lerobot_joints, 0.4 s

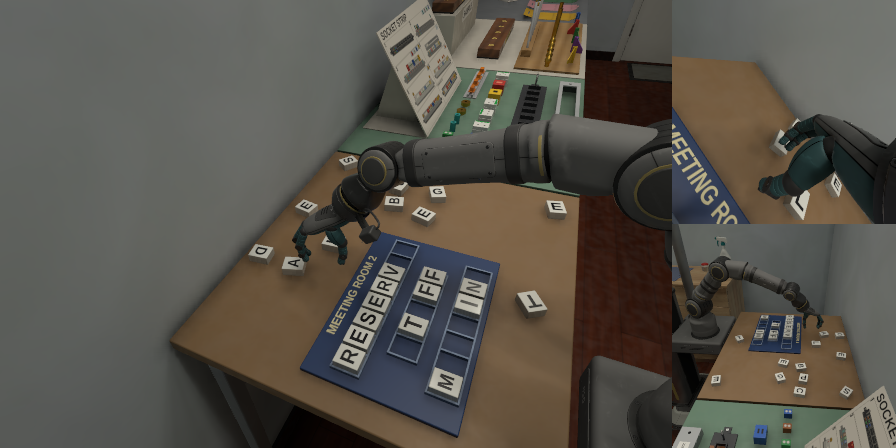R joints 18 33 12 79 11 35 -29, 623 -44 57, -1 0 -100, 98 21 -1, 51, tips 13 8 104, 17 71 105, 3 71 105. Torso joints 379. Base. Camera 360 379 556, 37 -67 -65, -90 -43 -6
{"j1.pos": 17.9, "j2.pos": 32.6, "j3.pos": 11.9, "j4.pos": 78.6, "j5.pos": 11.1, "j6.pos": 35.4, "j7.pos": -28.8, "grip.pos": 63, "thumb_x.pos": 12.8, "thumb_y.pos": 7.7, "thumb_z.pos": 104.4, "index_x.pos": 17.3, "index_y.pos": 70.8, "index_z.pos": 105.1, "middle_x.pos": 3.5, "middle_y.pos": 70.8, "middle_z.pos": 104.6, "t1.pos": 379.4, "forward.pos": 0.0, "left.pos": 0.0, "turn_left.pos": 0.0}

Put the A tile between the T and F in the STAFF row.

{"j1.pos": 15.3, "j2.pos": 52.1, "j3.pos": 12.9, "j4.pos": 49.6, "j5.pos": 9.3, "j6.pos": 46.2, "j7.pos": -33.0, "grip.pos": 63, "thumb_x.pos": 13.1, "thumb_y.pos": 7.5, "thumb_z.pos": 104.4, "index_x.pos": 17.3, "index_y.pos": 71.0, "index_z.pos": 105.1, "middle_x.pos": 3.5, "middle_y.pos": 71.0, "middle_z.pos": 104.7, "t1.pos": 379.4, "forward.pos": -0.1, "left.pos": 0.1, "turn_left.pos": 0.0}
